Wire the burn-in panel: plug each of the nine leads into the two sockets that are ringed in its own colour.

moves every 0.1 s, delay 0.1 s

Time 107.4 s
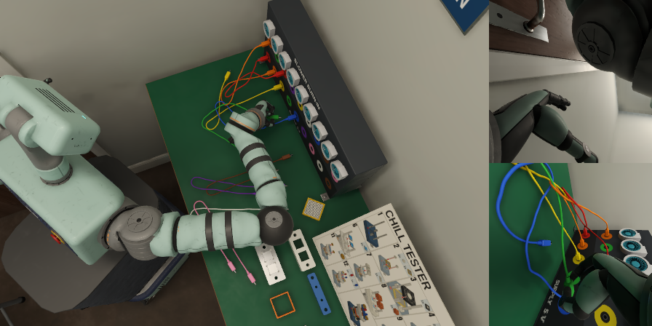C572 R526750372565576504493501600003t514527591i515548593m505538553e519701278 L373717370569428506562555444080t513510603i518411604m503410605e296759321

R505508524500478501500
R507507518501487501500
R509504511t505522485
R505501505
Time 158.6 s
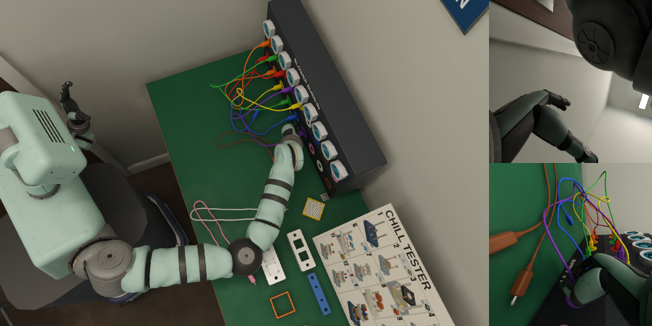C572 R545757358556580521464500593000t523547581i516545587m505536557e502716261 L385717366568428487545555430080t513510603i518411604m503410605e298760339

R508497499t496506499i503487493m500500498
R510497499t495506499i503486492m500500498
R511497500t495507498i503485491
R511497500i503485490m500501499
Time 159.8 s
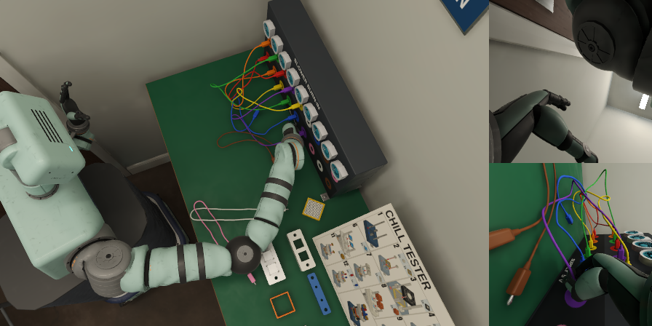C572 R546757359556580522464501593000t525552582i516542590m505538552e502716262 L384717366568428487545555430080t513510603i518411604m503410605e298760339

R501497498t492472508i498516502m500499507
R500497497t491469509i498517502m500499506
R500498496t489469506i498509501m500500504
R498496496t489474503i499503500m500499505
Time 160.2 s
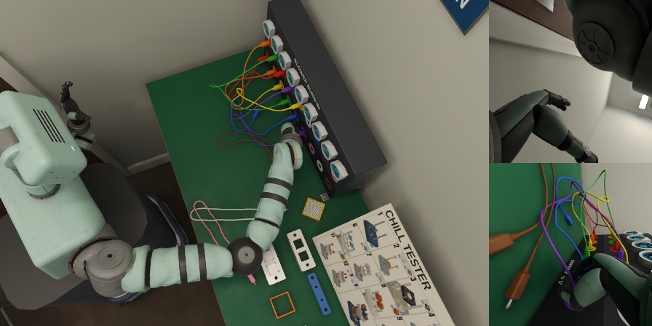C572 R545757358556580521464500593001t522533588i515555591m505537559e502715261 L385717366568428487545555430080t513510603i518411604m503410605e298759339

R493492496500500500500t495493500m500500505
R486488494499504500500t500504499
R481485492499510500500t502509499m500500501
R482487491500518499500t502507499m500500499
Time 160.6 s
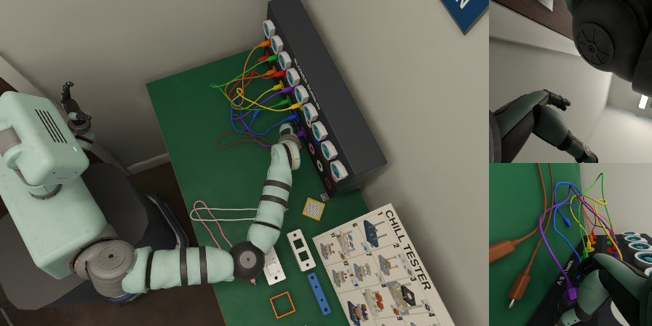C572 R543754357557580519467501594022t512513591i514558592m505537564e503713258 L385717366568428487545555430080t513510603i518411604m503410605e298759338

R486491492500525499500t501504500
R489493493500528499500
R491494492500529499500
R491495492500530499500
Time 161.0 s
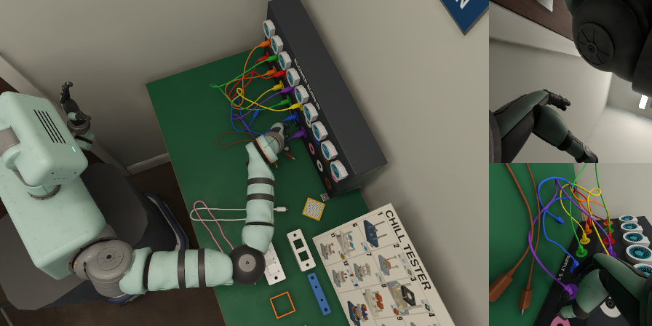C572 R536750352561579495506502600015t514520591i514558592m505537563e503710258 L385717366568428487545555430080t513510603i518411604m503410605e298759338

R491496492500530499500
R492497491499529499500e497498524
R492499490499529500500e496497525
R492500490500530500500
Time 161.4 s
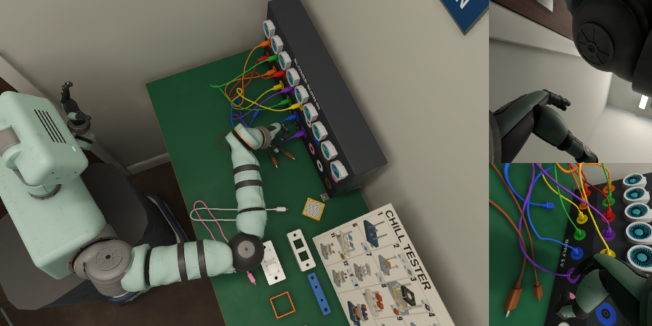C572 R533749347554578468549501587014t514521591i514558592m505537563e502709268 L385717366568428487545555430080t513510603i518411604m503410605e298759338

R492501490499529499500
R492504490499529499500
R493506490499529500500
R494507491499525500500
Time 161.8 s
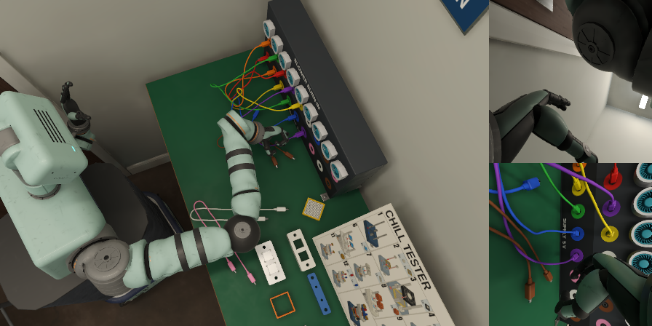C572 R530750343539577450579500562014t514521591i514558592m505537563e500710276 L385717366568428487545555430080t513510603i518411604m503410605e298759338

R495508492499520499500
R497509494500513499500
R498509496
R498505498
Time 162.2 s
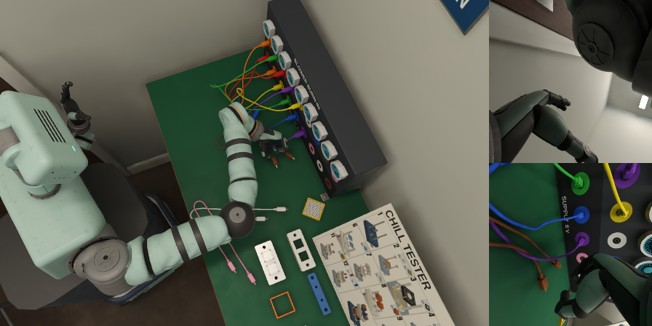C572 R527754339523576440594500535014t514521591i514558592m505537563e497711283 L385717366568428487545555430080t513510603i518411604m503410605e298759338

R499501499
hold
hold
R499500498499500500500t500501500i500497500
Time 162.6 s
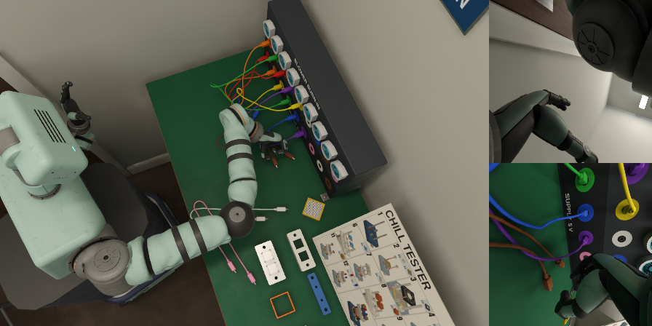C572 R527756339523576440594500535014t514521591i514558592m505537563e497712283 L385717366568428487545555430080t513510603i518411604m503410605e298759338

R500501498497500499500t500500499i500498499
R500502499494499498500t501508497i502491496m500500498
R500504499492498497500t500502500i500499500m500500499
R500506498491498497500t501507498i501493498m500500499
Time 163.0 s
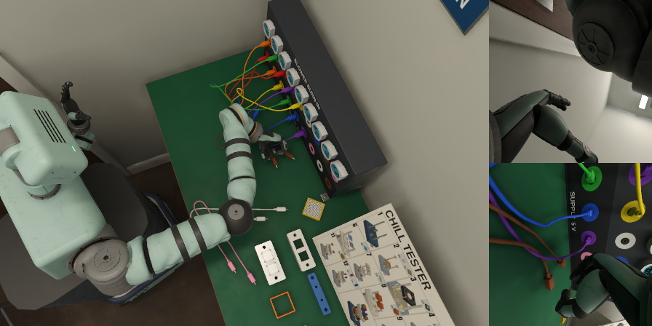C572 R528757339525572435593500536009t514524589i515553590m505537562e496713285 L385717366568428487545555430080t513510603i518411604m503410605e298759338

R499508498492499497500t500498501i499503502m500500501
R499508498t500498501
R499507499
R499504499
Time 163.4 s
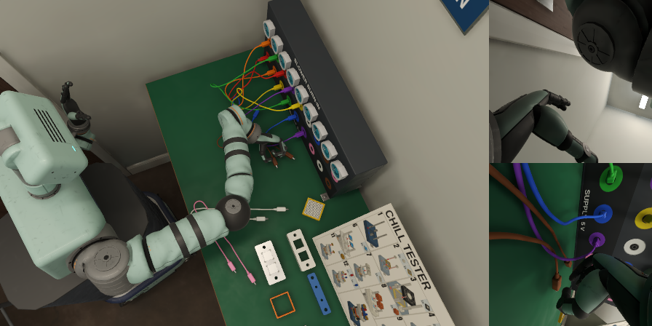C572 R528761338528565429593500537009t515524590i515554591m505537562e495715288 L385717366568428487545555430080t513510603i518411604m503410605e298759338

hold
hold
hold
R500502498499499499500
R501505498
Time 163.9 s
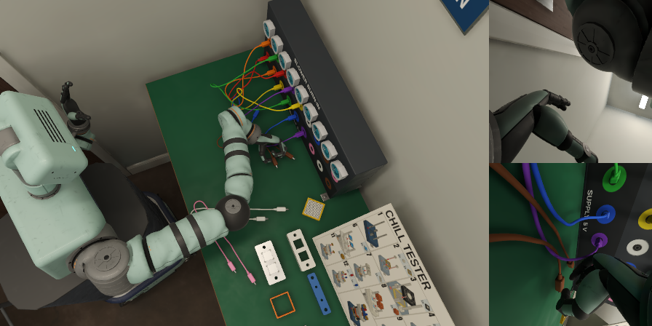C572 R528762338528565429593500537010t515523591i514555591m505537562e494716288 L385717366568428487545555430080t513510603i518411604m503410605e298759338

R501507498
R500507499
R499503499
hold
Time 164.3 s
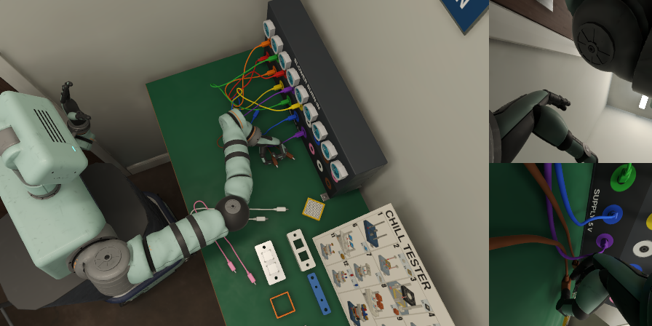C572 R528766338529564429593500538010t515523591i514555591m505537562e494718288 L385717366568428487545555430080t513510603i518411604m503410605e298759338

hold
Rt500503500i500498500
Rt500505500i500495500
hold
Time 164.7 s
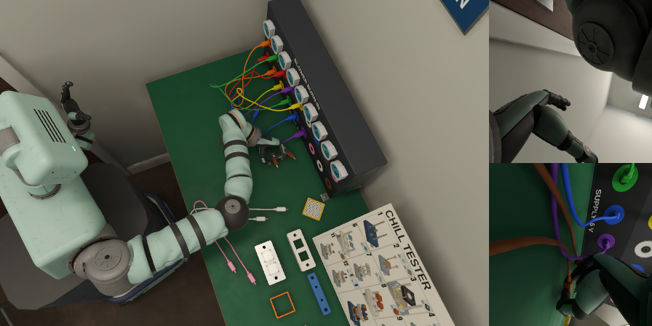C572 R528766338529564429593500538010t515524591i514555591m505537562e494719288 L385717366568428487545555430080t513510603i518411604m503410605e298759338

R499498499i501495500
Ri501495500
Rt500501498i501496498
Rt501511494i502488493m500500498
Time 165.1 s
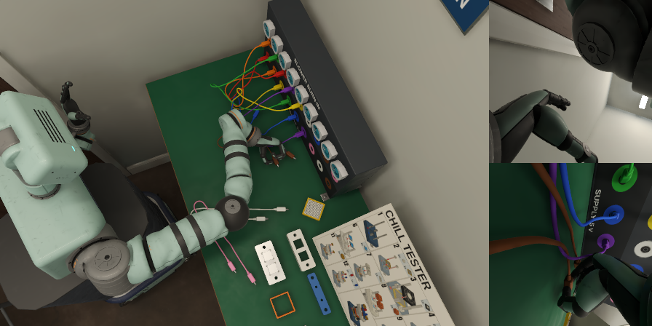C572 R528766338529564429593500538004t515527591i515550592m505537562e494718288 L385717366568428487545555430080t513510603i518411604m503410605e298759338

Rt503520487i504481486m500500497
Rt503522486i505480485
Rm500500497
Ri505479485m500500497
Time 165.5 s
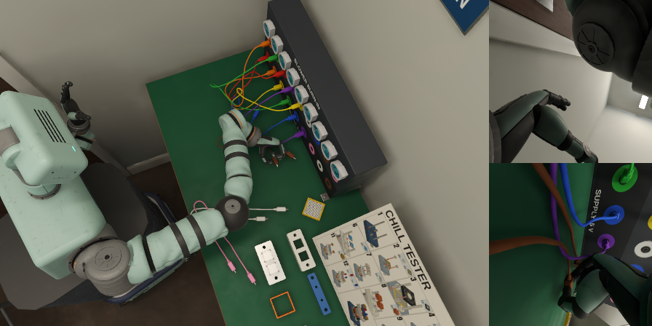C572 R528766338529564429593500538003t515528590i515549591m505537560e494718288 L385717366568428487545555430080t513510603i518411604m503410605e298759338

Rt503522486
Ri505478484m500500497
hold
Rt503523484i505478483m500500498
R499498499m500500498
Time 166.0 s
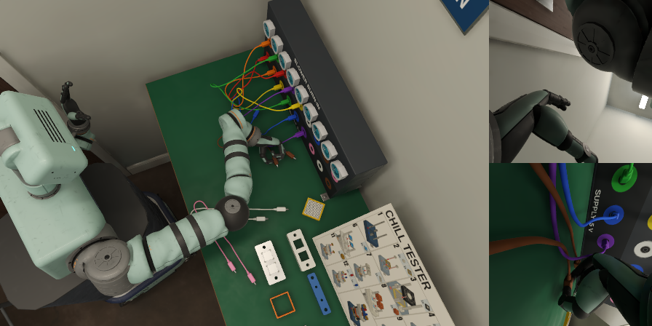C572 R528766338529564429593500538002t515528591i515549592m505537556e494718288 L385717366568428487545555430080t513510603i518411604m503410605e298759338

R499493499
R499486499
R499474498m500501498
R498464498e505478498
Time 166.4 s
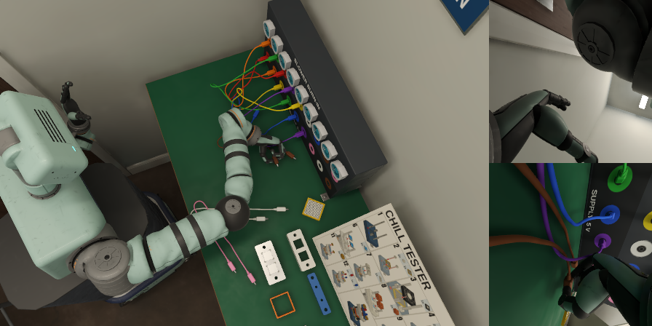C572 R528763338529564429593500538002t515528591i515549592m505537554e494717288 L385717366568428487545555430080t513510603i518411604m503410605e298759338

R496461497e504471499
R495463497e502467499
R495471498e500472500
R497482498e499483501
